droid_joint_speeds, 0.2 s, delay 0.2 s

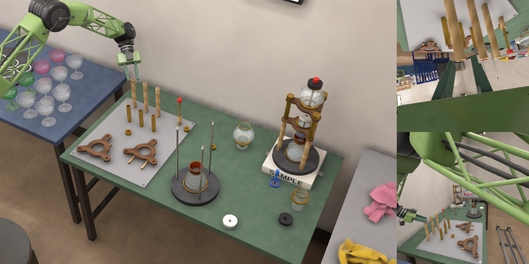R joints -18 55 75 -41 86 -39, 936 111 183, -21 -76 -61, 96 -27 0, 34. Torso joints 571. Base. Camera 195 -1518 1556, 41 59 -69, 84 -54 4

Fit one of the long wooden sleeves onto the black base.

[0.00, 0.06, 0.02, -0.01, -0.06, 0.05, 0.68, 0.000, 0.000, 0.000, 0.00]
